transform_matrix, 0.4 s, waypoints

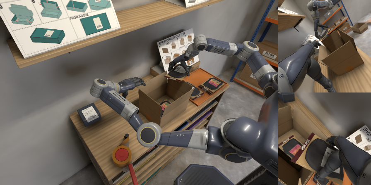R 570 -82 281, -18 1 -98, 96 21 -18, 96, tips 15 -19 119, 21 113 120, 4 112 122, -12 112 119, -28 106 101. L 587 270 283, 0 -37 -93, 0 93 -37, 96, tips 15 36 106, 21 -129 107, 4 -130 108, -12 -131 104, -31 -125 83. Base. Camera 74 647 932, 55 -45 -70, -63 -78 0
right matrix: -0.207 0.961 -0.184 0.570 0.977 0.212 0.010 -0.082 0.049 -0.178 -0.983 0.281; gripper: 0.096; thumb: 0.015 -0.019 0.119; index: 0.021 0.113 0.120; middle: 0.004 0.112 0.122; ring: -0.012 0.112 0.119; little: -0.028 0.106 0.101
left matrix: -1.000 -0.001 -0.002 0.587 0.000 0.928 -0.372 0.270 0.002 -0.372 -0.928 0.283; gripper: 0.096; thumb: 0.015 0.036 0.106; index: 0.021 -0.129 0.107; middle: 0.004 -0.130 0.108; ring: -0.012 -0.131 0.104; little: -0.031 -0.125 0.083
base: 0.000 0.000 0.000

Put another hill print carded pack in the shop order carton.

right matrix: -0.021 0.962 -0.272 0.562 1.000 0.018 -0.011 0.031 -0.005 -0.272 -0.962 0.255; thumb: 0.013 -0.008 0.122; index: 0.021 0.104 0.123; middle: 0.004 0.108 0.123; ring: -0.012 0.106 0.121
left matrix: -1.000 0.000 -0.001 0.587 0.000 0.928 -0.374 0.272 0.001 -0.374 -0.928 0.283; middle: 0.004 -0.131 0.108; ring: -0.013 -0.132 0.105
